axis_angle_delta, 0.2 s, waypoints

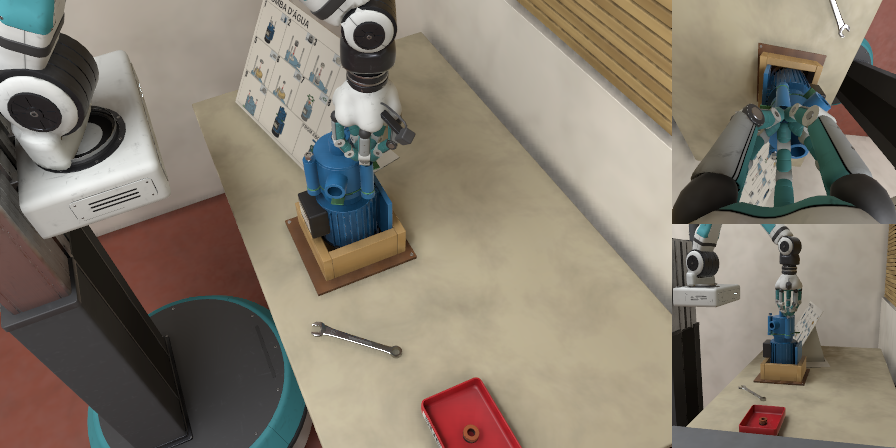R 478 -143 287, -4 6 -100, -71 70 7, 8, tips 0 -12 147, 11 -4 147, 8 11 148, -7 9 147, -13 -4 148. Base. Camera 230 -786 973, 17 60 -78, 93 -37 -8

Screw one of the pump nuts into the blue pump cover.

position: -0.1 0.0 0.1; rotation: 0.01 -0.09 1.00 8.0; gripper: 0.6; thumb: 0.0 0.1 0.0; index: -0.1 0.0 -0.1; middle: -0.2 -0.2 -0.1; ring: 0.1 -0.1 0.0; little: 0.2 0.1 -0.1
base: 0.0 0.0 0.0
